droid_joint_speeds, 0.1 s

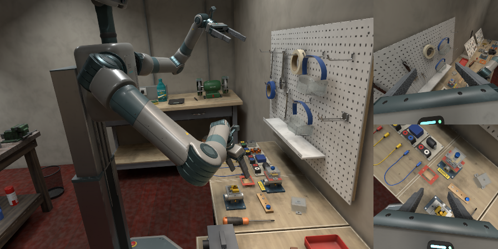R joints 49 30 -81 109 -144 73 45, 557 -42 117, 33 23 -92, 57 -82 1, 79. L joints 65 63 -22 112 -84 74 0, 624 314 693, 63 -63 -46, -71 -71 0, 128. Torso joints 861. Base. Camera 364 -1041 700, -3 95 -32, 100 0 -9

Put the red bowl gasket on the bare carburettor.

[0.45, -0.27, -0.53, -0.82, 1.09, -0.83, -1.80, 0.38, -0.01, 0.01, 0.01, 0.01, 0.00, -0.01, 0.00, 0.00, 0.002, 0.000, 0.000, 0.00]
